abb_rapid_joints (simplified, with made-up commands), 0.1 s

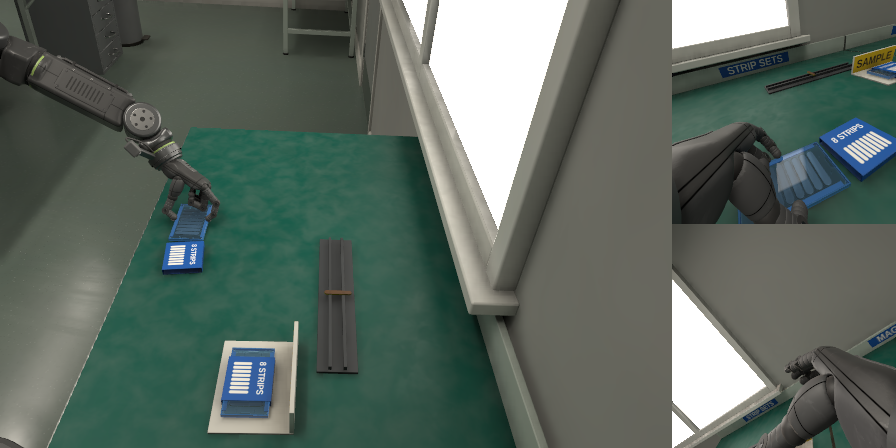R joints 45 42 -32 120 82 -37 74, 486 -30 322, -15 98 -10, 98 16 8, 81, tips 13 -10 103, 18 89 104, 3 90 105, -11 90 102, -24 88 86. L joints 88 131 -118 107 129 -29 -21, 243 534 12, 20 -45 -87, -90 -43 1, 35, tips 14 -7 95, 13 -71 95, 5 -38 52, -8 -36 47, -18 -35 43. Torso joints 650. Base. Camera 803 -89 630, -31 73 -61, 90 42 5
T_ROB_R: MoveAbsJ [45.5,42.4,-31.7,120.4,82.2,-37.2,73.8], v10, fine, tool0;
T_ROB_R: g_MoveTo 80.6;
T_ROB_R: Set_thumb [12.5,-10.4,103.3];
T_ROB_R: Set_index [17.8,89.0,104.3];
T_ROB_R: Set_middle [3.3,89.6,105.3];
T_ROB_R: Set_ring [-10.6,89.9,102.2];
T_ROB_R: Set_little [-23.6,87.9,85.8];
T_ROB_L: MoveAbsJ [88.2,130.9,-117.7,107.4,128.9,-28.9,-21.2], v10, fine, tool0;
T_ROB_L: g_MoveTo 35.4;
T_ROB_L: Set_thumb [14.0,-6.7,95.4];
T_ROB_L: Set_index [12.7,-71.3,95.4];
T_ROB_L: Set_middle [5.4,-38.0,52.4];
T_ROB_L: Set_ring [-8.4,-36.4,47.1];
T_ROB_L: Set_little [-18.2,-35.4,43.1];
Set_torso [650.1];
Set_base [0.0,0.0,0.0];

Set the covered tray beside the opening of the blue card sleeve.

T_ROB_L: MoveAbsJ [88.6,130.8,-118.7,108.2,128.7,-27.6,-21.1], v40, fine, tool0;
T_ROB_L: g_MoveTo 20.5;
T_ROB_L: Set_thumb [14.1,-14.3,94.6];
T_ROB_L: Set_index [13.4,-63.8,94.4];
T_ROB_L: Set_middle [5.4,-37.8,53.0];
T_ROB_L: Set_ring [-8.6,-35.6,47.6];
T_ROB_L: Set_little [-17.9,-35.5,43.1];
